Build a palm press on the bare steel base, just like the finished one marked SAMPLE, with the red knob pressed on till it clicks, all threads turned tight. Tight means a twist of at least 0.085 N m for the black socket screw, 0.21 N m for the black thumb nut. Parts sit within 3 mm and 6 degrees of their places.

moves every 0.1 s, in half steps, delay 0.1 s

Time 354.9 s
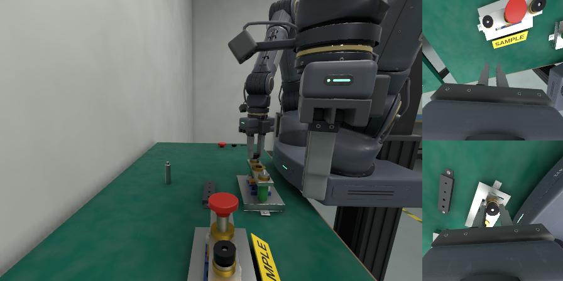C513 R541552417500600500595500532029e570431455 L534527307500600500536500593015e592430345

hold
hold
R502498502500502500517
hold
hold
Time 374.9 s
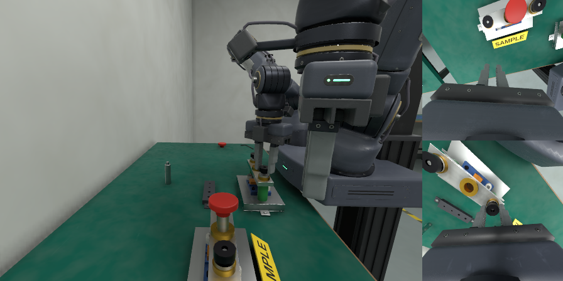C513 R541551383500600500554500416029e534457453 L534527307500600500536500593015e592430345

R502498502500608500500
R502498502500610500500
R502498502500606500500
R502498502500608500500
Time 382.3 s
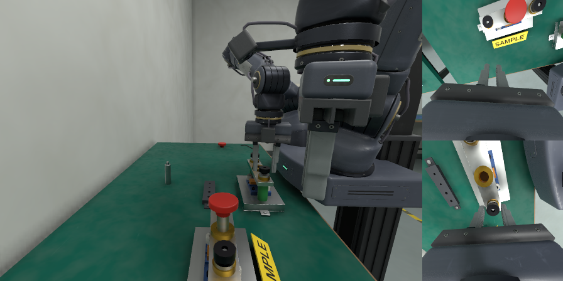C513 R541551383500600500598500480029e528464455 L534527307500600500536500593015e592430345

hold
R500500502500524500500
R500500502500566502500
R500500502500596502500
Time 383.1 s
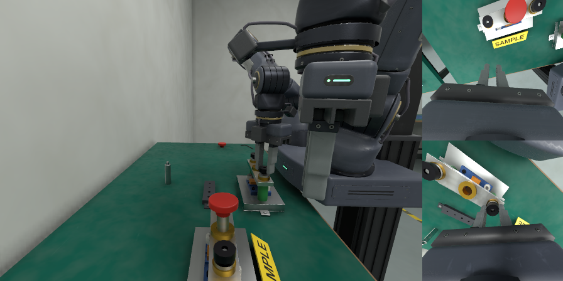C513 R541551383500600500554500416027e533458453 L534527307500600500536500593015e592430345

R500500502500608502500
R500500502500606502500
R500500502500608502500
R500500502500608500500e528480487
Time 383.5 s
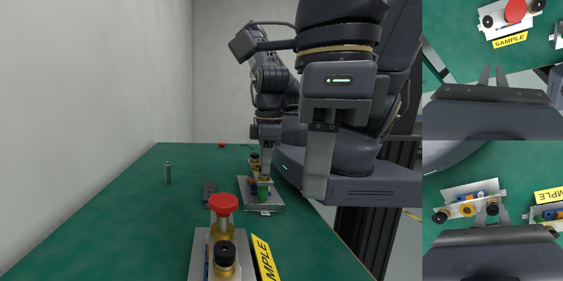C513 R541551383500600500478500402027e539452450 L534527307500600500536500593015e592430345

R500500502500606500500
R500500502500608502500
R500500502500610500500
R500500502500608500500
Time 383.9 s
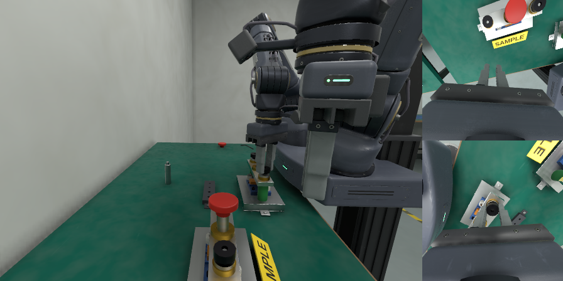C513 R541551383500600500415500448027e546448447 L534527307500600500536500593015e592430345

R500500502500606500500
R500500502500606500500
R501500504502608500500
R501500504502606500500
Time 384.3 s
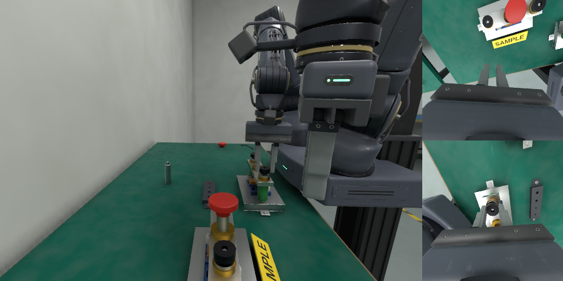C513 R541551383500600500403500525027e554444444 L534527307500600500536500593015e592430345

R500500502500608500500
R500500502500606500500
R500500502500608500500
R500500502500608500500
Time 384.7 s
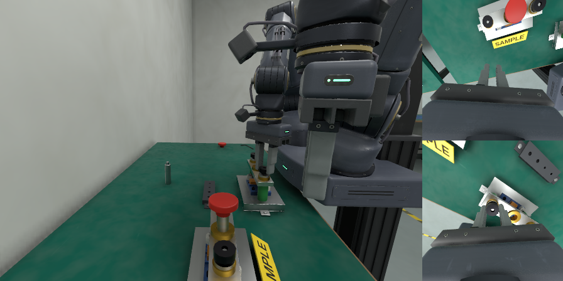C513 R541551383500600500448500586027e562442439 L534527307500600500536500593015e592430345

R500500502500608500500
R500500502500608500500
R500500502500608500500
R500500502500608500500
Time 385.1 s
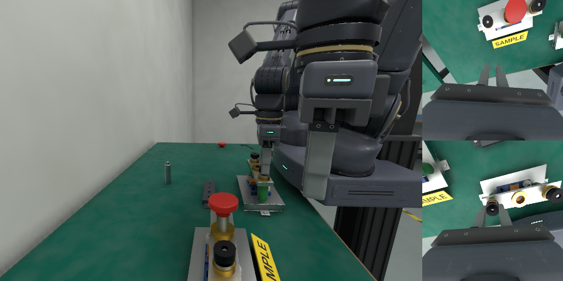C513 R541551383500600500525500597027e570441435 L534527307500600500536500593015e592430345

R500500502500606500500
R500500502500606500500
R500500502502606500500
R500498502502584500500
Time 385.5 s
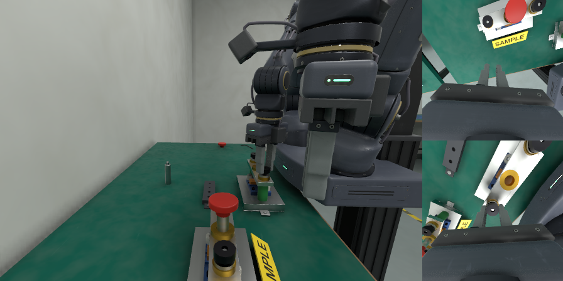C513 R541551383500600499587500550027e578442430 L534527307500600500536500593015e592430345

R500498502500542502500
R500498502500512502500
hold
hold
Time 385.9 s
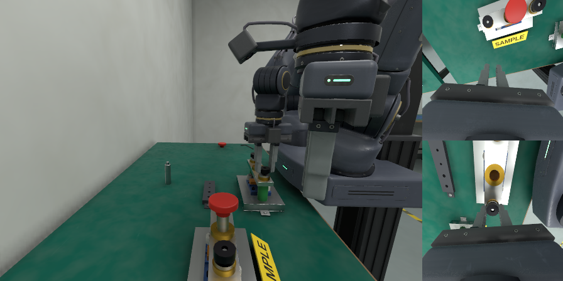C513 R541551383500600500599500514027e582443427 L534527307500600500536500593015e592430345

R500498502500498500510
hold
hold
hold
hold
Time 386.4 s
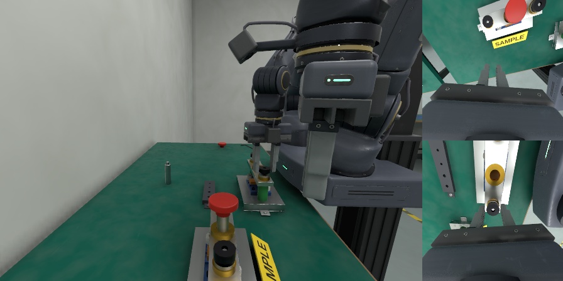C513 R541551383500600500599500514037e582443427 L534527307500600500536500593015e592430345

hold
R504500501500476502500
R502500502500434502500
R503500504500404500500
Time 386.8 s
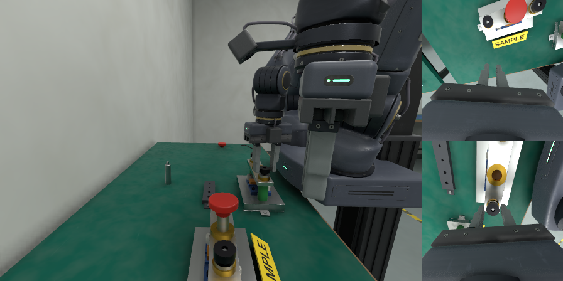C513 R541551383500600500596500527037e582443428 L534527307500600500536500593015e592430345

R501498504500394500500
R502498502500392500500
R502498502500394500500
R502500502500392500500
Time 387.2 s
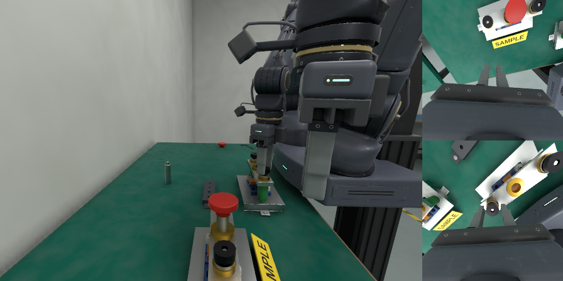C513 R541551383500600500541500591037e572441434 L534527307500600500536500593015e592430345

R500498502500392500500
R502498502500394500500
R502498502500394500500
R502500502500394500500
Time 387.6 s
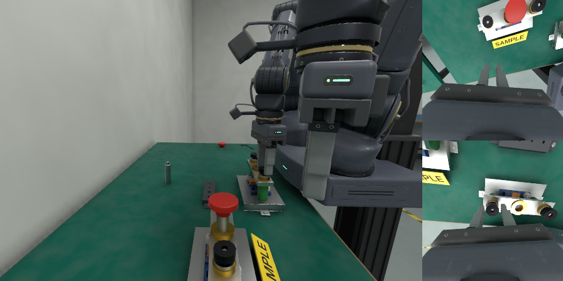C513 R541551383500600500464500593037e563441438 L534527307500600500536500593015e592430345

R500500502500392500500
R502500502500396500500
R502498502500396500500
R502498502500394500500
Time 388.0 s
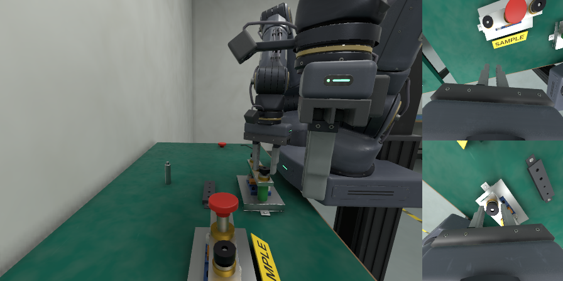C513 R541551383500600500413500549037e557443442 L534527307500600500536500593015e592430345

R502500502500394500500
R502500502500394502500
R500498502500392500500
R503498504500394500500
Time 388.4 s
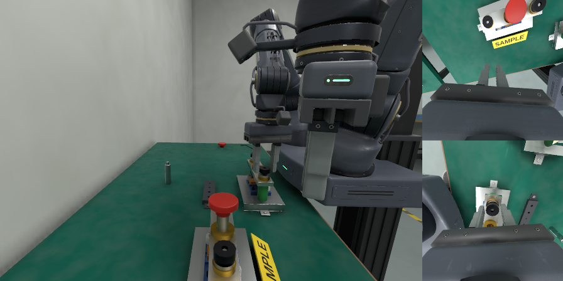C513 R541551383500600500404500472037e549446445 L534527307500600500536500593015e592430345

R502500502500392500500
R502500502500392500500
R500498502500394500500
R502498502500396500500
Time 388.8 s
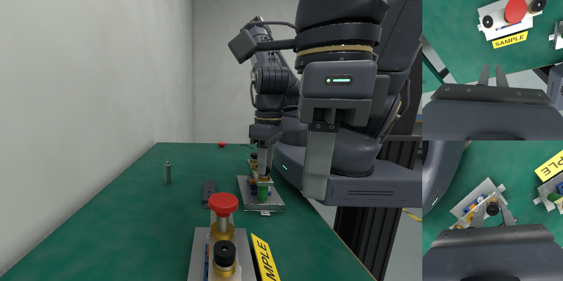C513 R541551383500600500453500412037e542450449 L534527307500600500536500593015e592430345

R502498502500394500500
R502500502500394500500
R502500502498394500500
R502500502498394500500
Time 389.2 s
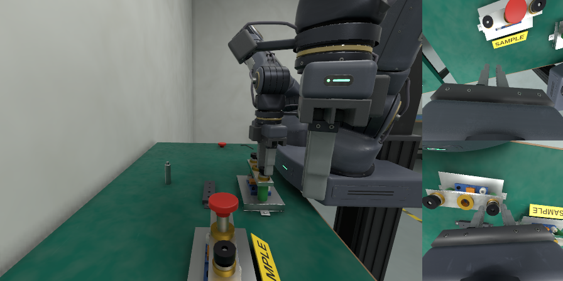C513 R541551383500600500538500407037e534457452 L534527307500600500536500593015e592430345

R503498504500392500500
R500498502500392500500e471534509
R500500502500394500500
R500500502500416500500
